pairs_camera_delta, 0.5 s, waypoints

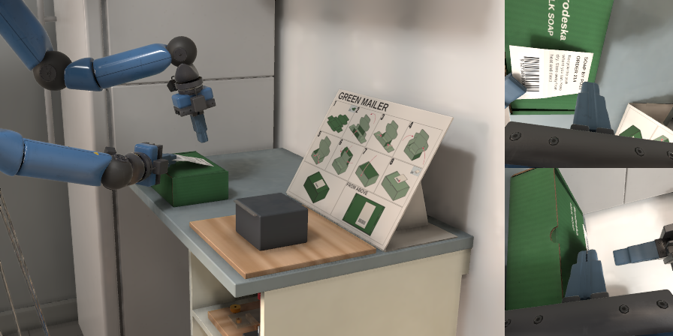R -208 -23 1605, 41 -14 90, 10 -97 -20, 0. L -129 -80 1648, 20 91 35, 88 -32 35, 0. Base. Camera 1350, 0 -96 -27

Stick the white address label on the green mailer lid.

R: position x=+0 y=+10 z=+3 rotation rx=-0.1 ry=-0.1 rz=+0.2 grip=-1 | L: position x=+2 y=+52 z=+16 rotation rx=-0.5 ry=-0.3 rz=+0.9 | base forward=+0 left=+0 turn_left=+0.0
